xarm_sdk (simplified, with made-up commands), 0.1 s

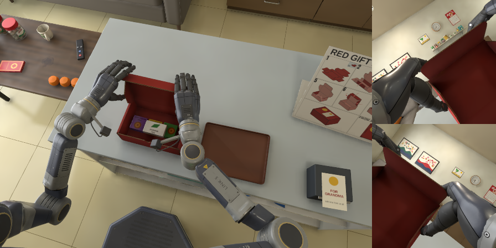R 595 -95 223, 71 26 -66, 62 23 75, 96, tips 15 -9 123, 21 104 125, 4 107 125, -12 107 122, -28 105 102. L 596 98 223, 71 -25 -66, -62 22 -75, 96, tips 16 9 123, 21 -106 124, 4 -106 125, -12 -107 121, -28 -104 102. Base. Camera 202 -251 952, 37 14 -92, 26 -96 -4
right.set_servo_cartesian([595.1, -95.2, 223.3, 131.2, 0.1, 110.6])
right.set_gripper_position(850)
right.move_thumb(15.4, -8.6, 123.0)
right.move_index(20.6, 104.1, 124.7)
right.move_middle(3.8, 106.7, 124.9)
right.move_ring(-12.3, 106.8, 121.8)
right.move_little(-28.3, 104.6, 102.1)
left.set_servo_cartesian([595.7, 97.9, 222.9, -131.0, 0.0, -109.7])
left.set_gripper_position(850)
left.move_thumb(15.8, 9.5, 122.9)
left.move_index(21.2, -105.7, 124.0)
left.move_middle(3.8, -106.2, 125.0)
left.move_ring(-12.3, -106.9, 121.2)
left.move_little(-28.2, -104.4, 102.2)
base.move(0.0, 0.0, 0.0)

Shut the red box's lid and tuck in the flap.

right.set_servo_cartesian([597.5, -94.8, 221.3, 132.8, 0.0, 110.1])
right.set_gripper_position(628)
right.move_thumb(15.4, 9.4, 125.0)
right.move_index(20.6, 92.1, 125.7)
right.move_middle(3.8, 93.7, 125.9)
right.move_ring(-12.3, 94.8, 121.8)
right.move_little(-27.3, 95.6, 107.1)
left.set_servo_cartesian([599.1, 97.0, 221.9, -132.9, 0.0, -110.2])
left.set_gripper_position(621)
left.move_thumb(14.8, -8.5, 124.9)
left.move_index(21.2, -89.7, 125.0)
left.move_middle(3.8, -93.2, 125.0)
left.move_ring(-12.3, -93.9, 121.2)
left.move_little(-27.2, -95.4, 107.2)
base.move(0.2, 0.2, 0.0)
